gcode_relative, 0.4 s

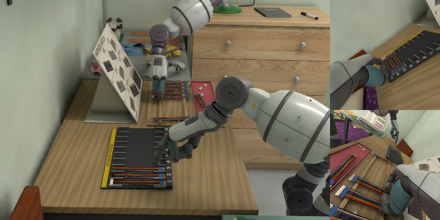R 596 -343 14, 0 5 -100, 11 99 5, 7, tips 24 38 133, 27 77 136, 9 54 92. L 524 267 78, -1 1 -100, -100 -1 1, 0, tips 44 -96 117, 40 -136 150, 7 -50 81. Base. Camera 594 1237 697, -1 -91 -42, -100 0 3

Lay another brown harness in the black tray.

T1 G91 G1 X0.0 Y0.0 Z0.0 A0.0 B0.0 C0.0 S0.0
T1 M100 (thumb) 1.1 9.9 -5.6
T1 M100 (index) 1.8 -10.9 -5.7
T1 M100 (middle) 0.0 0.0 -4.5
